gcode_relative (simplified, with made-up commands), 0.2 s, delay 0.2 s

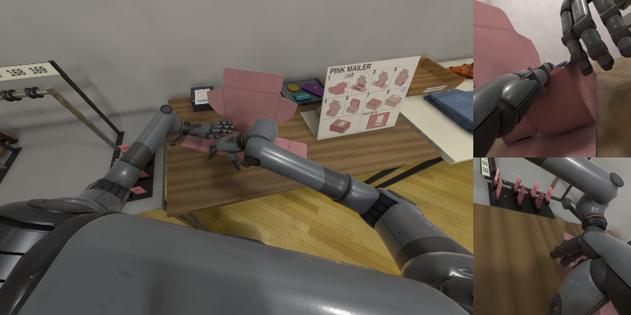R 412 120 847, -9 9 -99, 28 96 6, 96, tips 17 -13 122, 29 106 123, 6 107 125, -18 107 121. L 532 190 790, -2 -59 -81, -33 77 -55, 28, tips 58 -103 74, 33 -143 97, 6 -153 101, -22 -146 94. Base. Head 12 58. Camera 113 12 1372, 52 11 -85, 20 -98 0

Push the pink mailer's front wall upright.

T2 G91 G1 X0.5 Y-0.2 Z0.0 A0.0 B0.0 C0.0 S29.2
T2 M100 (thumb) -0.7 0.5 1.0
